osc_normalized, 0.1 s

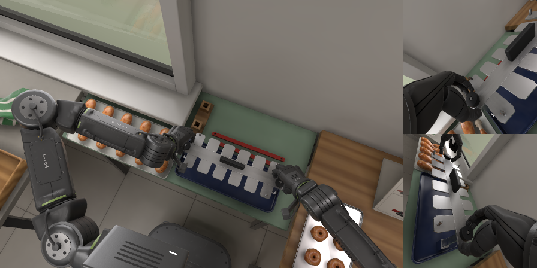R 434 -211 922, 0 -1 -100, 71 70 -1, 36, tips 13 15 104, 20 63 105, 5 64 105, -9 35 55, -18 33 49. L 431 107 923, -1 -2 -100, -99 16 0, 36, tips 12 -15 105, 20 -64 105, 5 -64 105, -8 -34 55, -18 -33 50. Base. Camera 172 -74 1839, 32 15 -93, 39 -92 -2

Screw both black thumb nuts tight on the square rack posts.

[0.003, 0.001, 0.001, 0.000, 0.001, 0.257, 0.11, 0.000, 0.000, 0.000, 0.000, 0.000, 0.000, 0.000, 0.000, 0.000, 0.000, -0.007, 0.004, 0.000, 0.000, 0.000, 0.001, -0.018, -0.007, -0.018, 0.006, 0.009, 0.09, 0.000, 0.000, 0.000, 0.000, 0.000, 0.000, 0.000, 0.000, 0.000, 0.000, 0.000, 0.000, 0.000, 0.000, 0.000, 0.000, 0.000, 0.000]
